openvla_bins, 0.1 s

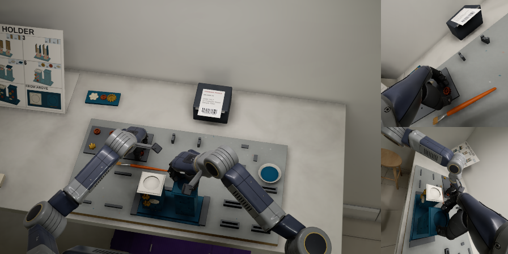R -16 157 1656, 1 58 82, -76 -52 38, 42, tips 15 19 124, 24 75 125, 6 76 126, -10 40 66, -21 39 59. L -164 80 1894, 2 58 81, -18 80 -57, 26, tips 15 -26 125, 24 -68 125, 6 -67 125, -10 -40 66, -21 -39 59. Base. Camera 1621, -2 -58 -81

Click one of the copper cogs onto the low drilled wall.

128 128 128 128 128 128 121 128 128 128 128 128 128 128 128 128 128 128 128 128 128 128 128 128 128 128 128 128 47 128 127 128 128 130 128 128 130 128 128 128 128 128 128 128 128 128 128
